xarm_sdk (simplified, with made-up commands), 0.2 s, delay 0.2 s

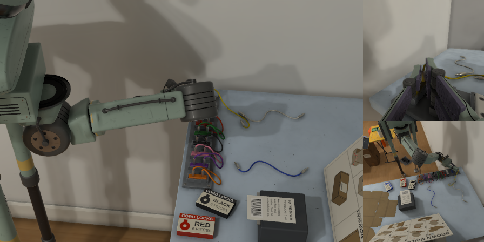R 664 337 45, 95 31 2, 31 -95 -1, 7. Base. Camera 449 -957 1015, 8 76 -64, 100 -10 0
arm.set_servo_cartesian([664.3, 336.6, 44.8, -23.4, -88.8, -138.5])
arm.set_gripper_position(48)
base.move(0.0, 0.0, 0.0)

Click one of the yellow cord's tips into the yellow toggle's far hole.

arm.set_servo_cartesian([663.1, 335.8, 43.8, -79.3, -89.6, -82.6])
arm.set_gripper_position(140)
